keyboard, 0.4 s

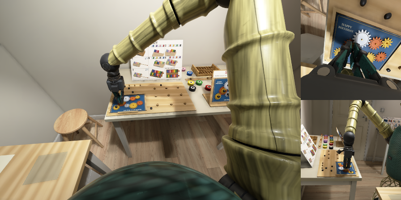R -185 447 465, 1 100 -1, 100 -1 9, 8. Camera 1299, 0 70 71, 100 0 0

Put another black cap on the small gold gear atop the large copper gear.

> f5 x8
